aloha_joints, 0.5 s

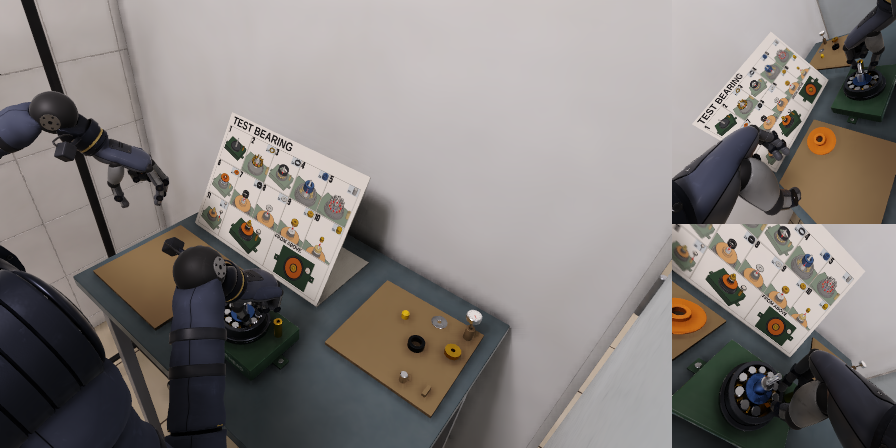R joints 5 14 -29 126 -9 -95 39, 438 -132 913, 0 0 -100, 99 -16 0, 6, tips 15 30 125, 16 59 126, 6 44 69, -10 41 61, -22 40 55. L joints 32 51 -32 120 59 -74 7, 484 195 1014, 0 0 -100, -77 63 0, 47, tips 15 -16 125, 24 -78 126, 7 -78 125, -10 -40 66, -21 -39 59. Torso joints 781. Base. Camera 20 -510 1568, 70 37 -62, 51 -86 6
[0.560, 0.888, -0.561, 2.099, 1.034, -1.295, 0.129, 0.49, 0.015, -0.016, 0.125, 0.024, -0.078, 0.126, 0.007, -0.078, 0.125, -0.010, -0.040, 0.066, -0.021, -0.039, 0.059, 0.086, 0.245, -0.513, 2.193, -0.161, -1.650, 0.682, 0.06, 0.015, 0.030, 0.125, 0.016, 0.059, 0.126, 0.006, 0.044, 0.069, -0.010, 0.041, 0.061, -0.022, 0.040, 0.055, 0.781, 0.000, 0.000, 0.000]

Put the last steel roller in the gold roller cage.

[0.560, 0.888, -0.560, 2.100, 1.034, -1.294, 0.128, 0.49, 0.015, -0.016, 0.125, 0.024, -0.077, 0.126, 0.007, -0.078, 0.125, -0.010, -0.041, 0.066, -0.021, -0.039, 0.059, 0.091, 0.367, -0.283, 2.212, 0.044, -1.626, 0.587, 0.13, 0.015, 0.026, 0.125, 0.015, 0.067, 0.126, 0.006, 0.043, 0.072, -0.010, 0.041, 0.064, -0.021, 0.039, 0.058, 0.781, 0.000, 0.000, 0.000]
